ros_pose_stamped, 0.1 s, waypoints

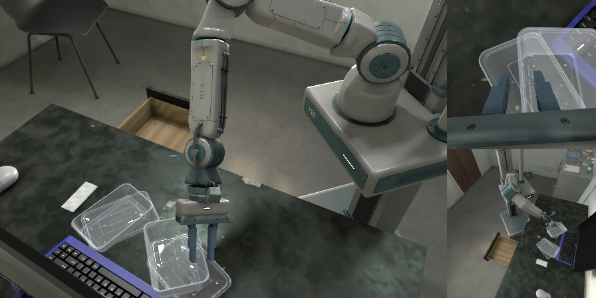R 574 232 800, 25 65 -72, 96 -4 29, 30. Camera 642 641 1541, -20 -68 -71, -95 30 -1
pose: {position: {x: 0.5745, y: 0.2317, z: 0.7995}, orientation: {x: -0.632, y: -0.678, z: -0.347, w: 0.142}}
gripper: {position: 0.0301}

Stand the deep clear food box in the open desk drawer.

pose: {position: {x: 0.5744, y: 0.2316, z: 0.7998}, orientation: {x: -0.632, y: -0.678, z: -0.347, w: 0.142}}
gripper: {position: 0.0001}
